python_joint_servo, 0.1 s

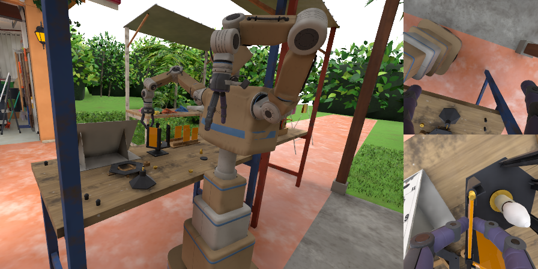R joints -16 120 -9 98 -59 25 -57, 279 -579 201, -2 0 -100, -96 27 2, 0, tips 0 -9 145, 0 7 146. L joints 156 34 -122 111 -83 51 9, 315 284 410, 0 0 -100, 82 57 0, 126, tips 0 75 146, 0 -74 147. Torso joints 544. Base. Camera 674 764 515, -52 -82 -24, -85 52 9
right.servo_j([-0.287, 2.103, -0.157, 1.718, -1.024, 0.433, -0.992])
right.gripper.move(0.000)
right.move_thumb(0.000, -0.009, 0.145)
right.move_index(0.000, 0.007, 0.146)
left.servo_j([2.718, 0.594, -2.127, 1.930, -1.456, 0.886, 0.160])
left.gripper.move(0.126)
left.move_thumb(0.000, 0.075, 0.146)
left.move_index(0.000, -0.074, 0.147)
torso.move(0.544)
base.move(0.000, 0.000, 0.000)

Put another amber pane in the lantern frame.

right.gripper.move(0.005)
right.move_thumb(0.000, -0.012, 0.145)
right.move_index(0.000, 0.010, 0.146)
